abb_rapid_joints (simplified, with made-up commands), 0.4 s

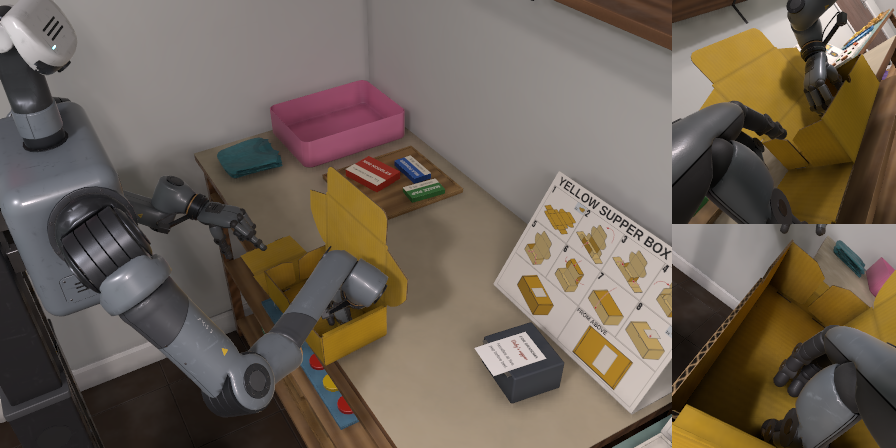R joints 19 29 -36 92 63 -68 -56, 487 -85 19, 0 -2 -100, 3 100 -2, 34, tips 17 22 123, 26 72 124, 6 72 124, -15 73 121. L joints -27 51 -22 107 -45 23 69, 387 194 84, 34 -36 -87, -59 63 -50, 71, tips 17 13 122, 29 -105 124, 6 -44 75, -13 -40 67. Torso joints 767. Base. Camera 38 -1065 1123, 34 72 -61, 88 -46 -6
T_ROB_R: MoveAbsJ [18.8,28.6,-36.4,91.7,63.5,-68.1,-56.4], v10, fine, tool0;
T_ROB_R: g_MoveTo 33.9;
T_ROB_R: Set_thumb [16.8,21.6,123.4];
T_ROB_R: Set_index [25.8,72.0,124.5];
T_ROB_R: Set_middle [5.6,72.0,124.5];
T_ROB_R: Set_ring [-14.9,72.6,120.5];
T_ROB_L: MoveAbsJ [-27.3,51.0,-22.2,106.9,-44.8,22.6,68.7], v10, fine, tool0;
T_ROB_L: g_MoveTo 70.6;
T_ROB_L: Set_thumb [16.9,12.7,121.8];
T_ROB_L: Set_index [29.0,-105.2,123.7];
T_ROB_L: Set_middle [5.6,-43.7,75.2];
T_ROB_L: Set_ring [-13.1,-40.0,67.0];
Set_torso [767.1];
Set_base [0.0,0.0,0.0];

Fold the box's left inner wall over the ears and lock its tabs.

T_ROB_R: MoveAbsJ [19.1,28.1,-37.3,89.9,62.4,-67.5,-56.4], v20, fine, tool0;
T_ROB_R: g_MoveTo 38.8;
T_ROB_R: Set_thumb [17.0,21.7,123.4];
T_ROB_R: Set_index [26.8,80.0,125.7];
T_ROB_R: Set_middle [5.6,73.8,125.4];
T_ROB_R: Set_ring [-15.3,72.9,120.5];
T_ROB_L: MoveAbsJ [-33.8,40.3,-18.1,106.6,-43.8,21.1,60.9], v150, fine, tool0;
T_ROB_L: g_MoveTo 40.8;
T_ROB_L: Set_thumb [17.0,-8.7,115.4];
T_ROB_L: Set_index [27.2,-85.6,119.0];
T_ROB_L: Set_middle [5.6,-43.5,75.8];
T_ROB_L: Set_ring [-13.0,-40.0,66.9];
